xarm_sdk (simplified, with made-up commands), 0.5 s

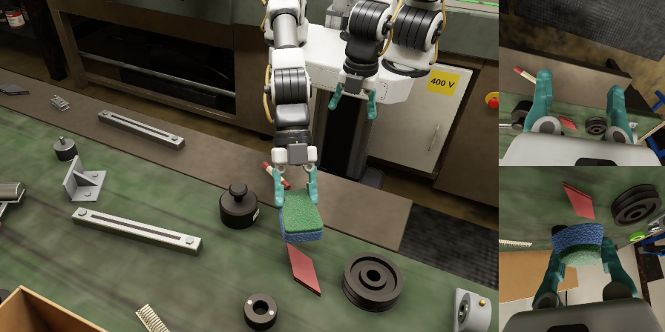R 667 107 130, 51 33 -79, -54 84 0, 42. L 384 121 159, 0 0 -100, 0 100 0, 72. Camera 1138 263 630, -67 -35 -65, -46 89 0
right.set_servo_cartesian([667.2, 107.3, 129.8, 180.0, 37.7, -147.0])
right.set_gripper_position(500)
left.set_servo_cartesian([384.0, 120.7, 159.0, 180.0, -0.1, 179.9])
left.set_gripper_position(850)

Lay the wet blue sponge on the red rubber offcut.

right.set_servo_cartesian([688.1, 133.1, 48.0, 180.2, 39.0, -147.0])
right.set_gripper_position(484)
left.set_servo_cartesian([384.0, 120.6, 158.8, 180.0, -0.1, 179.9])
